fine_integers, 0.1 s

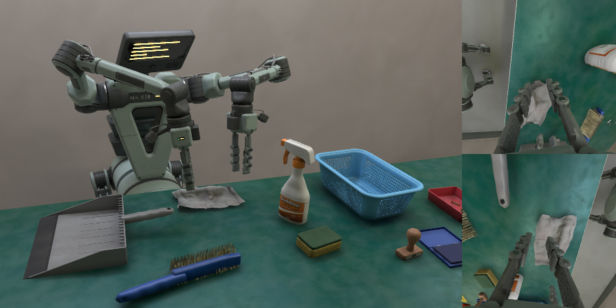R 646 -4 94, 10 13 -99, -95 30 -5, 32. L 598 175 88, 21 -6 -98, 92 35 17, 32. Camera 1557 -295 595, -83 38 -40, 40 92 4
64562,-372,9440,-17714,24043,686,3229,59768,17522,8763,16846,24002,1018,3200

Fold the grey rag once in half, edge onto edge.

64220,-1954,9062,-14835,26250,640,3230,62110,16426,8286,14461,26086,111,3201
